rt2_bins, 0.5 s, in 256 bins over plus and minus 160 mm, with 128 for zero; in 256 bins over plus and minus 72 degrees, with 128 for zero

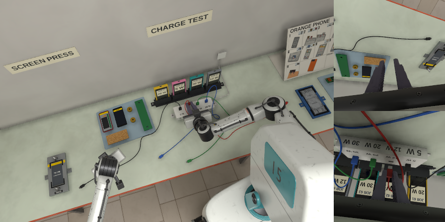R 614 -66 79, 84 -15 -52, 17 98 -1, 15. L 490 402 190, 42 11 -90, -25 97 0, 25. Base. Camera 105 226 1215, 42 -13 -90, -44 -90 -7

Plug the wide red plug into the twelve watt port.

0 127 129 118 130 128 128 255 128 128 128 128 128 128 206 128 128 128
